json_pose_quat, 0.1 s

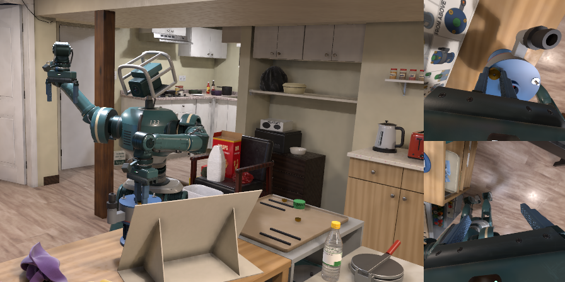R 297 -292 467, 0 0 -100, 0 -100 0, 110. L 622 192 175, 1 -1 -100, -51 -86 1, 25. Base. Camera 1947 684 652, -97 -19 -18, -20 98 5
{"right": {"position": [0.297, -0.292, 0.467], "rotation": [0.000, -1.000, 0.000, 0.000], "gripper": 0.110}, "left": {"position": [0.622, 0.192, 0.175], "rotation": [0.005, 0.965, -0.262, 0.006], "gripper": 0.025}, "base": [0.000, 0.000, 0.000]}

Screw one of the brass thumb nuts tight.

{"left": {"position": [0.622, 0.192, 0.174], "rotation": [0.000, 0.895, -0.446, 0.005], "gripper": 0.012}}
